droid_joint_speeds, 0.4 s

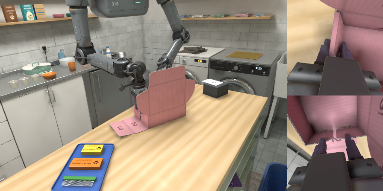R joints -7 3 -19 96 -25 -88 -44, 354 -109 82, 0 0 -100, 100 -3 0, 49. L joints 7 28 -69 92 27 -58 44, 369 116 36, 51 5 -86, -4 -100 -8, 30. Torso joints 688. Base. Camera 1169 -541 559, -80 45 -40, 51 86 -6

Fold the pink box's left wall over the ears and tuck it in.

[0.00, 0.00, 0.00, 0.00, 0.00, 0.00, 0.00, 0.46, -0.01, 0.01, 0.03, 0.01, -0.04, 0.01, 0.01, 0.84, 0.000, 0.000, 0.000, 0.000]
